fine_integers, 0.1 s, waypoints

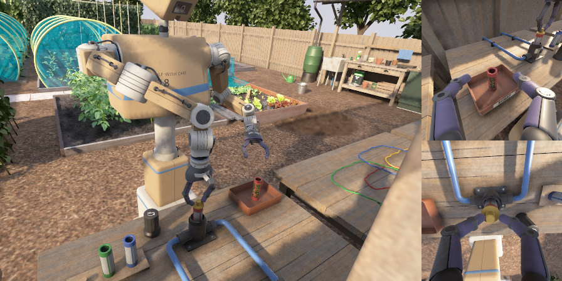R 441 -101 177, 0 0 -100, -17 -99 0, 25, tips 0 -21 145, 0 21 146. L 329 305 180, 77 -54 -34, -58 -82 0, 80, tips 0 48 146, 0 -48 147. Base. Camera 973 -485 730, -70 56 -44, 60 80 6
44055,-10058,17694,-31296,2715,-63,2521,0,-2082,14461,0,2099,14602,32937,30501,18013,22131,-7102,15521,7988,0,4850,14617,0,-4799,14677,0,0,0

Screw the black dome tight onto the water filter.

44042,-10049,17701,-31323,2705,-12,3493,0,-2567,14496,0,2564,14605,32938,30600,17926,22141,-7145,15507,7969,0,4818,14619,0,-4836,14676,35,71,7
